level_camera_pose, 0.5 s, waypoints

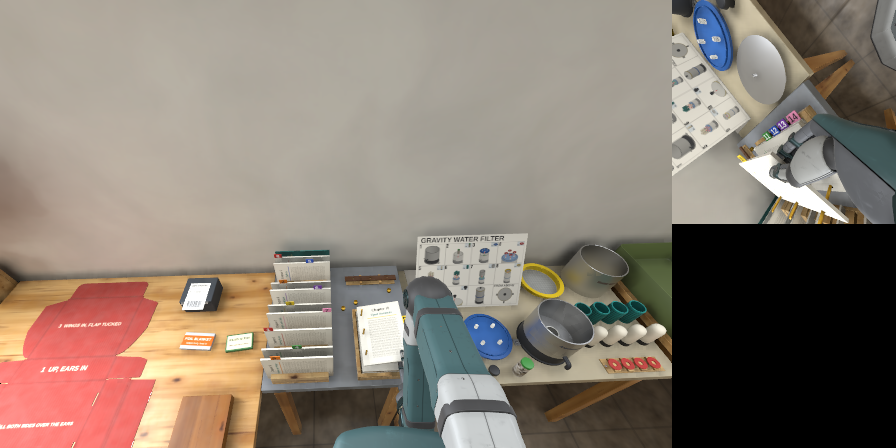R 205 921 368, -9 -19 98, 16 97 20, 1, tips 15 38 125, 21 54 125, 5 55 125. Base. Camera 1028, 0 70 72, 100 0 0
R551730342491481598516597520001t500500500i500500500m500500500 B500500500

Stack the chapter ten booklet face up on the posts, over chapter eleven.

R551736338491503600516599499011t500495500i500505500m500505500
